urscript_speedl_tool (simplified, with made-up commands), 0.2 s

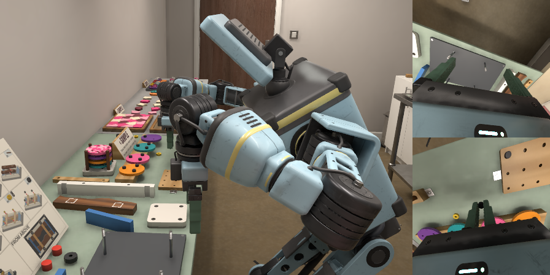R -131 515 1443, 1 100 0, -5 0 -100, 12. L -21 402 719, 0 100 0, 10 0 -100, 110. Base. Camera 604, 0 32 95, 100 -2 0

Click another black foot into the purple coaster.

right: speedl(in_tool([-0.104, -0.211, -0.001, 0.00, 0.00, 0.00]), a=5)
right: rq_move(255)
left: speedl(in_tool([0.000, 0.000, 0.000, 0.00, 0.00, 0.00]), a=5)
left: rq_move(0)
set_base([0.000, 0.000, 0.00])
